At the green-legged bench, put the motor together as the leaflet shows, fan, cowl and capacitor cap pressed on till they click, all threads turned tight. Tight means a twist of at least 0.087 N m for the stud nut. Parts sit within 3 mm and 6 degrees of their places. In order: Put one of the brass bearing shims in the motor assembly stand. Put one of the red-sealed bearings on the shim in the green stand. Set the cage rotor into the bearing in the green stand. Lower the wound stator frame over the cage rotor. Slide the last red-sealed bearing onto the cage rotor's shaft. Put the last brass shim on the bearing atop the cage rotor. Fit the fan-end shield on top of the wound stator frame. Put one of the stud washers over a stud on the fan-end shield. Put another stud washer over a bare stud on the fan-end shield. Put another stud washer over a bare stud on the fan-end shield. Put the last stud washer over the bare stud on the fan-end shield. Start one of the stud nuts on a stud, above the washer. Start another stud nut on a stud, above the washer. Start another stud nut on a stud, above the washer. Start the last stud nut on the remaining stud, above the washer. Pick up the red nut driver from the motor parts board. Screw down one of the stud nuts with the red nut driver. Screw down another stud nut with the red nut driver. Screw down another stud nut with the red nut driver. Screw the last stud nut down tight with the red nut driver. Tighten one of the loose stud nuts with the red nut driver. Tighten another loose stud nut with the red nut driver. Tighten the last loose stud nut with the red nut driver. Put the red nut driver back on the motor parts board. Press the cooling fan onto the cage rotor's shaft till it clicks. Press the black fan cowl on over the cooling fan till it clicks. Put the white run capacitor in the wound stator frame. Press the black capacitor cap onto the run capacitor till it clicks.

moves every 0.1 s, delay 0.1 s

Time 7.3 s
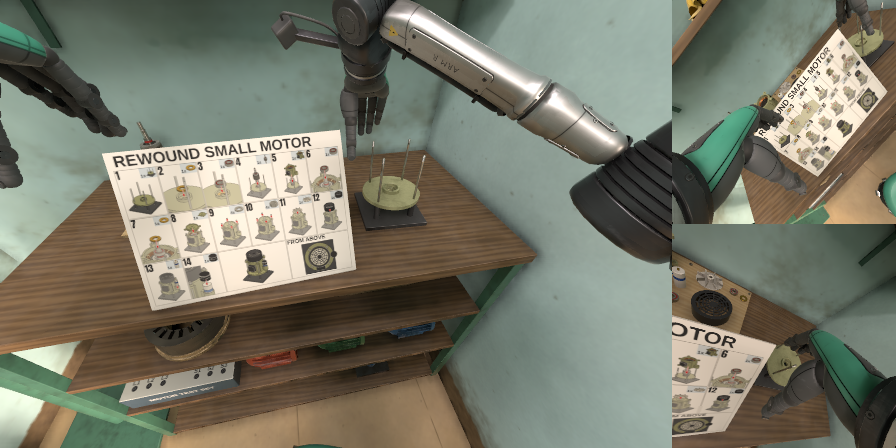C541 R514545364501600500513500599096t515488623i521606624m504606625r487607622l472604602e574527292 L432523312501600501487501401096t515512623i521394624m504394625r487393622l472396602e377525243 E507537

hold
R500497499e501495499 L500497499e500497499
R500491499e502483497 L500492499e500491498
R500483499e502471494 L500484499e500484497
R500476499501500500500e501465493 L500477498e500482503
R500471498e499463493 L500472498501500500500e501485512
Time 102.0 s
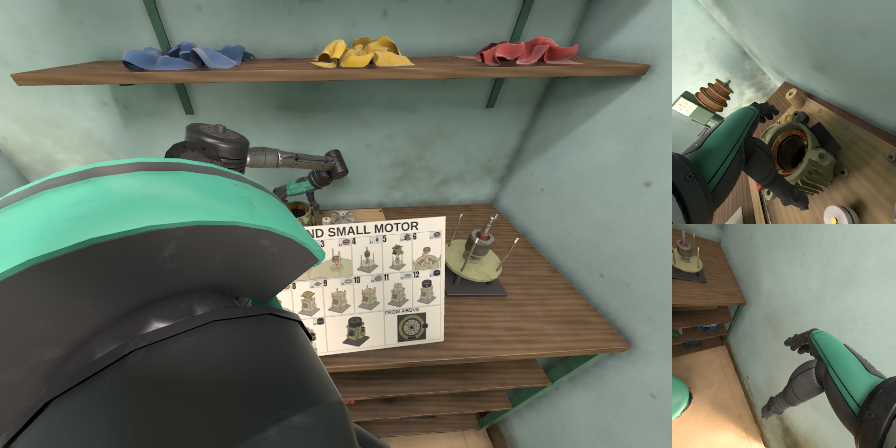C539 R609524184500600500576500565096t515488623i521606624m504606625r487607622l472604602e564535115 L471612416483598504596518478096t515526615i521380615m504380616r487379613l473386595e454540346 E557539

L500487500
L500489500
L500492500
hold
hold
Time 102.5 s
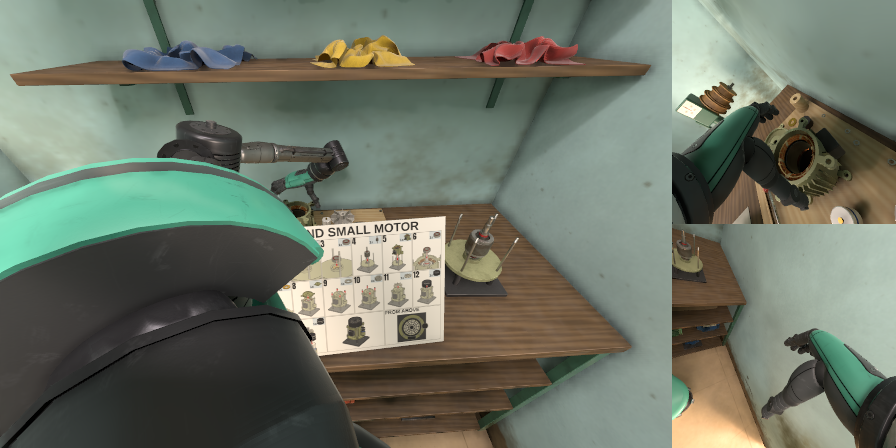C539 R609524184500600500576500565096t515488623i521606624m504606625r487607622l472604602e564535115 L471607416483598504596518478096t515526615i521380615m504380616r487379613l473386595e452539345 E557539

hold
L500501502500495500500
L499501504500491500500
L499501504500492499500
hold
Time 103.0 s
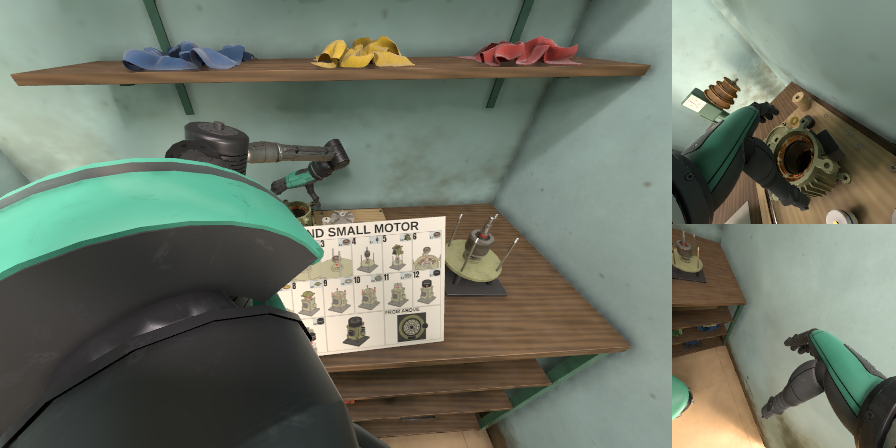C539 R609524184500600500576500565096t515488623i521606624m504606625r487607622l472604602e564535115 L471607416482598503597518486096t515526615i521380615m504380616r487379613l473386595e455539346 E557539

L500500500500499500500
hold
hold
L499507500
L499516499
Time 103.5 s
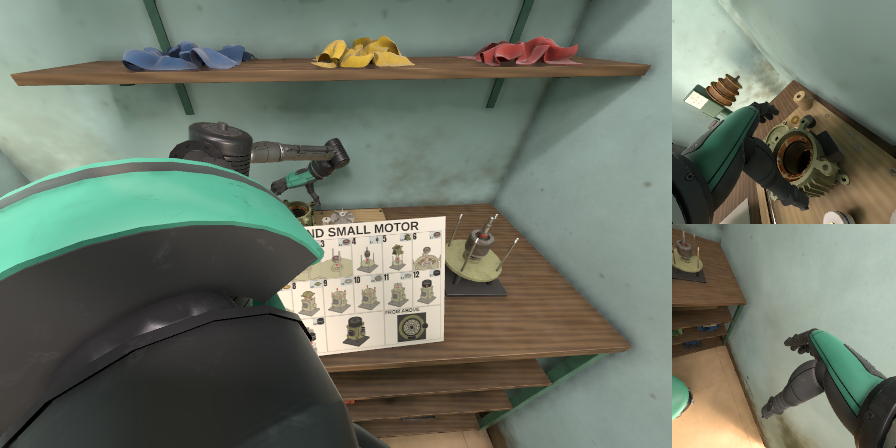C539 R609524184500600500576500565096t515488623i521606624m504606625r487607622l472604602e564535115 L471607417483598502598517487096t515526615i521380615m504380616r487379613l473386595e456540346 E557539

L500523499
L500524500
L500520500
L500515499
L500509499
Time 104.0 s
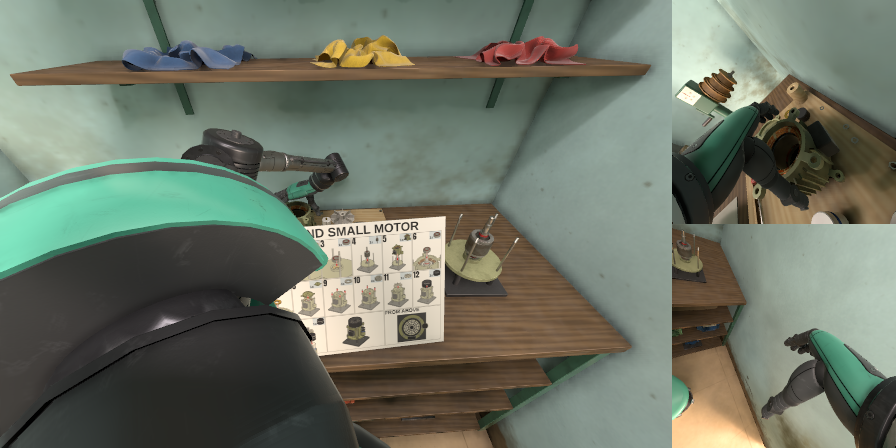C539 R609524184500600500576500565096t515488623i521606624m504606625r487607622l472604602e564535115 L470618416483598502598517487096t515526615i521380615m504380616r487379613l473386595e459543347 E557539

L500505500
hold
L500501500
hold
hold
Lt500498502i500503502m500503502r500503502l499503502
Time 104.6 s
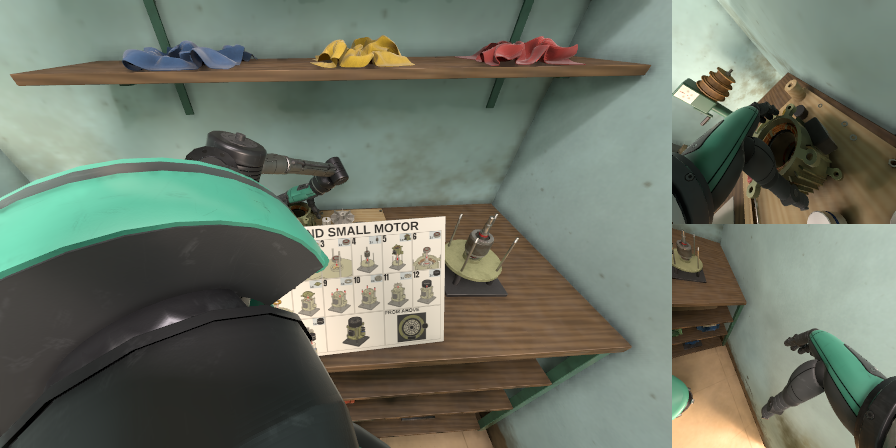C539 R609524184500600500576500565096t515488623i521606624m504606625r487607622l472604602e564535115 L470620416483598502598517487096t515526615i521380615m504380616r487379613l473386595e460544347 E557539

Lt500495503i500506504m500505504r500506504l499505504
Ll499506504
Li500505503m500505503r500505503l500507505
Lt500498501i500505503m500506503r500505503l500507504
Lt500498501i500505503m500505503r500505503
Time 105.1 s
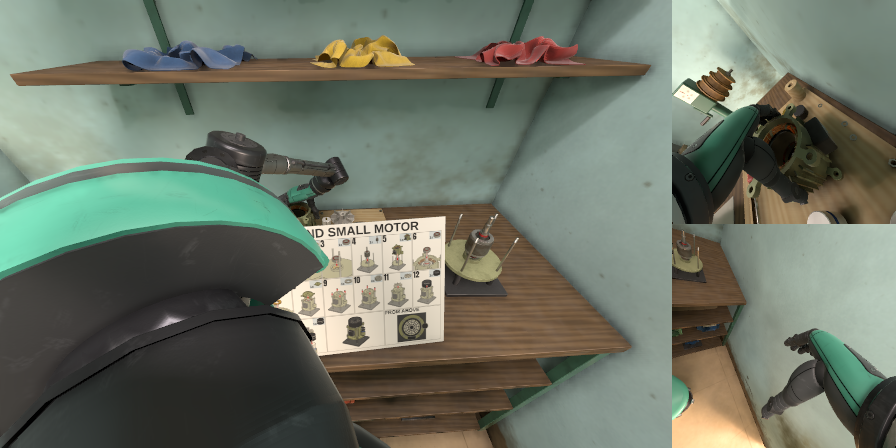C539 R609524184500600500576500565096t515488623i521606624m504606625r487607622l472604602e564535115 L470620416483598502598517487096t515521618i521387620m504385621r487385617l473396602e460544347 E557539

Lt500497502i500505503m500505503r500504503
Lt500497502i500500499m500505503r500505503l499499499
Lt500496502i500499499m500505502r500505502l499498499
Lt500499501m500505501r500506501
Lt500492502i500504502m500503500
